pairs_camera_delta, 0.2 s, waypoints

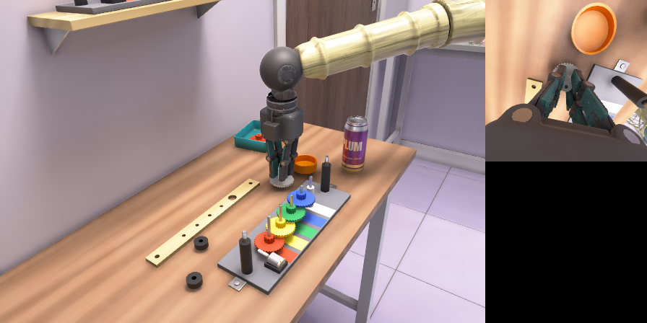R 90 16 846, 6 87 50, 79 27 -55, 12. Camera 488, -6 -86 -50

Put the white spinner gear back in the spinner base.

position x=-1 y=-31 z=-22 rotation rx=+0.1 ry=+0.0 rz=+0.0 grip=-12
